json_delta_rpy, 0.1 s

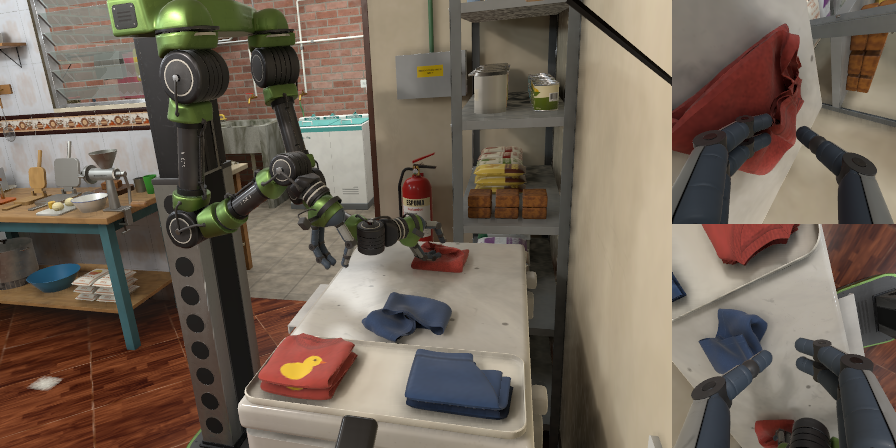R 404 -266 152, 14 -2 -99, -95 26 -14, 25, tips 0 -22 145, 12 20 147, -12 20 146. L 581 93 57, 53 58 -61, 42 45 79, 26, tips 0 22 145, 12 -21 146, -12 -21 147. Base. Camera 790 -1316 598, -32 90 -30, 95 31 -9

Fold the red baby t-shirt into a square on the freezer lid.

{"left": {"position": {"x": 1.4, "y": 1.5, "z": 1.3}}}
